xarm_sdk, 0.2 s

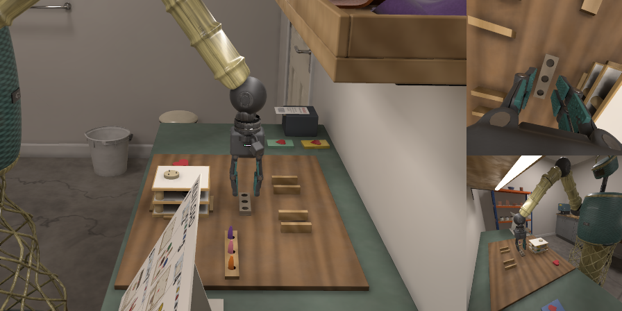R 792 -171 69, 0 -1 -100, -100 3 0, 40. Base. Camera 703 -1417 660, 4 92 -38, 100 -4 2
arm.set_servo_cartesian([792.3, -170.6, 68.8, -179.9, -0.3, -91.5])
arm.set_gripper_position(302)
base.move(0.0, 0.0, 0.0)

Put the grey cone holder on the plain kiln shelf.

arm.set_servo_cartesian([791.8, -169.6, 65.6, -179.6, -0.3, -91.5])
base.move(0.2, 0.0, 0.0)
